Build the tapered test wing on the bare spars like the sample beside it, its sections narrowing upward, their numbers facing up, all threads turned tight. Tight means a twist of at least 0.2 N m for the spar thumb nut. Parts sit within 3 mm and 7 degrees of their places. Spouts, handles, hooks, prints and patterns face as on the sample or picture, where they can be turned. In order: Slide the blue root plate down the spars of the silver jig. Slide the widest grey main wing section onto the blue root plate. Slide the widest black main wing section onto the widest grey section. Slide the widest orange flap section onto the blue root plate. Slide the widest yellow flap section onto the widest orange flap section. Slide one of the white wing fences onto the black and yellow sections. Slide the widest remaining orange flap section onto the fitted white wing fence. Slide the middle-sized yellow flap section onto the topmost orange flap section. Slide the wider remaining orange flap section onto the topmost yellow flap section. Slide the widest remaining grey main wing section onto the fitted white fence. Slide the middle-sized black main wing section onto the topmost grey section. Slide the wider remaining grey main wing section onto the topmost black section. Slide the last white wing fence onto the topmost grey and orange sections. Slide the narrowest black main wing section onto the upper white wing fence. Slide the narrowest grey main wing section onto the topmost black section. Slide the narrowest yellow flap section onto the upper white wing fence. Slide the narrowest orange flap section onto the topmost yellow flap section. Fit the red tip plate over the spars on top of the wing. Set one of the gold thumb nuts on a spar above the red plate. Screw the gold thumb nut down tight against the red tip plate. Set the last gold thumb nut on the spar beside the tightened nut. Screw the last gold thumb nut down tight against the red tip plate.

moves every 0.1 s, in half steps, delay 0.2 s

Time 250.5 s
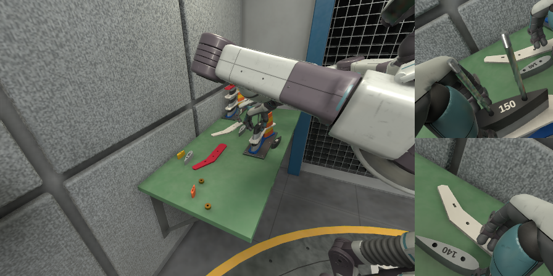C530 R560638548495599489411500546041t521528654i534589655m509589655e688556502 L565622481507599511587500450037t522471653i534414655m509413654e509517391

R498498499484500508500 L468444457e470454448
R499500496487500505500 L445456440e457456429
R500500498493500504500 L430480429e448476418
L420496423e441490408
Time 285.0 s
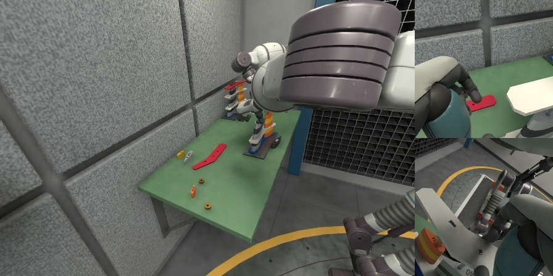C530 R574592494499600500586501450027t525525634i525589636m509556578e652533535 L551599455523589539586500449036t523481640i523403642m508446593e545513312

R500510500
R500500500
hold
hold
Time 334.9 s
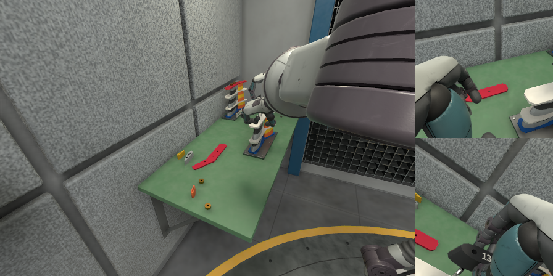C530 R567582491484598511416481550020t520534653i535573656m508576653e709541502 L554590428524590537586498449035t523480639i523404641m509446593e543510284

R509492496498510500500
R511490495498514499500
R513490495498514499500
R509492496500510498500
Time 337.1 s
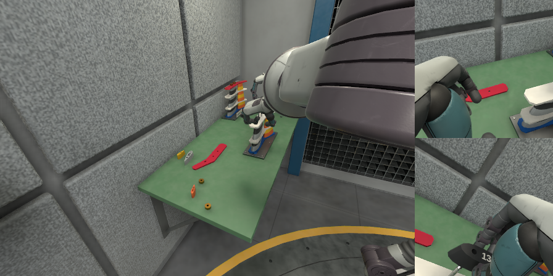C530 R570583490486598511422482561020t521534653i535573656m508575653e708541502 L554590428524590537586498449035t523480639i523404641m509446593e543510284

hold
hold
hold
hold
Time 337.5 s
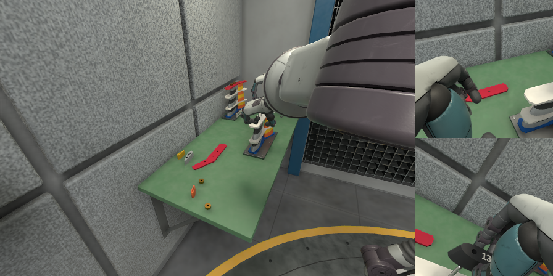C530 R570583490486598511422482561020t521534653i535573656m508575653e708541502 L554590428524590537586498449035t523480639i523404641m509446593e543510284

hold
R500500500498500500500
R502498500498498499500
R502498500500496498500
R502500500500496500500
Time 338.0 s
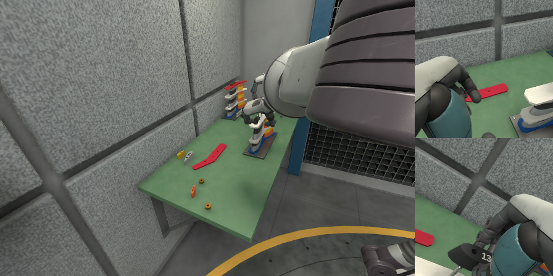C530 R570583490486599510422483561020t521534653i535573656m508575653e708541502 L554590428524590537586498449035t523480639i523404641m509446593e543510284

R502502500
R500506500
R500510498
R500500500
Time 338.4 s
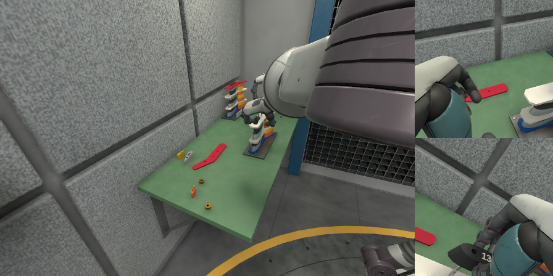C530 R570583490486599510421483559019t521534653i535573656m508575653e709541502 L554590428524590537586498449035t523480639i523404641m509446593e543510284

hold
hold
hold
hold
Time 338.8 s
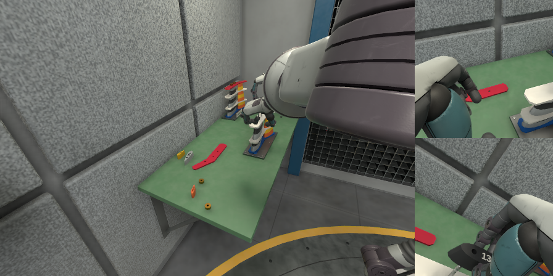C530 R570583490486599510421483559020t521534653i535573656m508575653e709541502 L554590428524590537586498449035t523480639i523404641m509446593e543510284

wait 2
R498500500500498498500t506538486m500488495
R498498499
hold
R500502500
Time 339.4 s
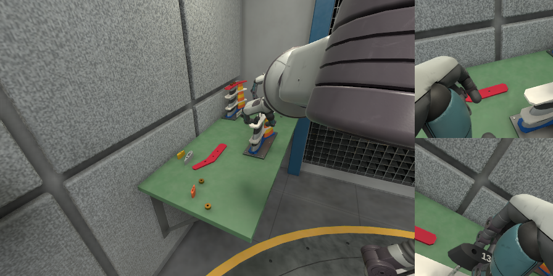C530 R570583490487599509420484558020t521534653i535573656m508575653e709541502 L554590428524590537586498449035t523480639i523404641m509446593e543510284

R500506500
R500508500
R500500500
hold
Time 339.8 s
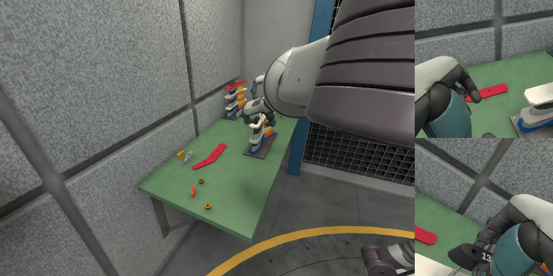C530 R570583490487599509420484558020t521534653i535573656m509575654e708541502 L554590428524590538586498449035t523480639i523404641m509446593e543510284

hold
hold
hold
hold
hold
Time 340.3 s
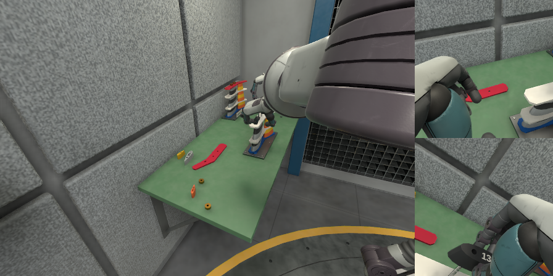C530 R570583490487599509420484558020t521534653i535573656m509575654e708541502 L554590428524590537586498449035t523480639i523404641m509446593e543510284

hold
R499498502500502500500
hold
R500502500
R500506500
R500508500
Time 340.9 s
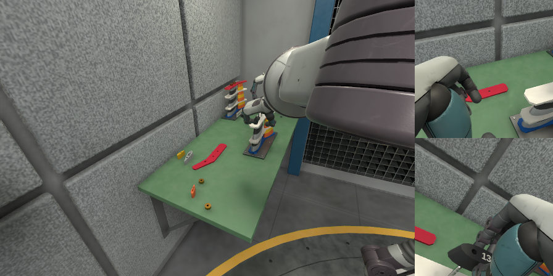C530 R570583490487599509421484559020t521534653i535573656m509575654e708541502 L554590428524590537586498449035t523480639i523404641m509446593e543510284

R500500500
hold
hold
hold
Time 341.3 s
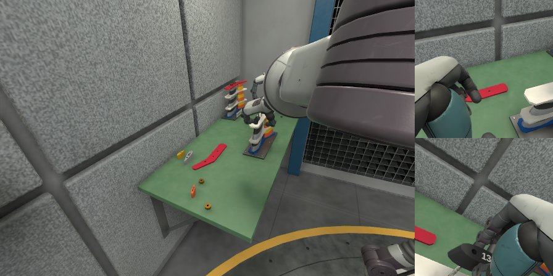C530 R570583490487599510421484559020t521534653i535573656m509575654e708541502 L554590428524590538586498449035t523480639i523404641m509446593e543510284

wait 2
R500500500
R502500501500500502500
R504498501
R504500501
hold
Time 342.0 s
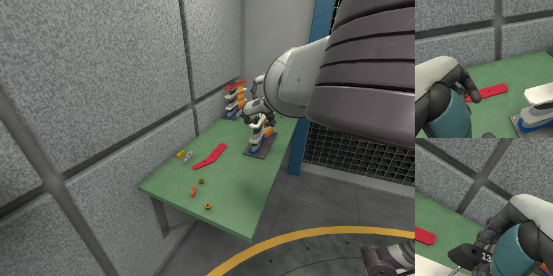C530 R570583490487599510421484559020t521534653i535573656m509575654e708541502 L554590428524590537586498449035t523480639i523404641m509446593e543510284

R500504500
R500508500
R500514500
R500500500
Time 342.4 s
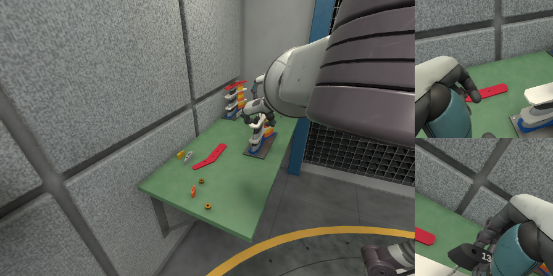C530 R570583490486599510421483559020t521534653i535573656m509575654e709541502 L554590428524590538586498449035t523480639i523404641m509446593e543510284

hold
hold
hold
hold
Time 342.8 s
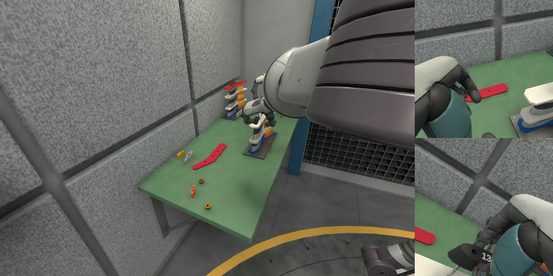C530 R570583490486599510421483559020t521534653i535573656m509575654e709541502 L554590428524590537586498449035t523480639i523404641m509446593e543510284

hold
R496500501
R492498502498502500500
R492498502t507539485
R496500501
R500504500
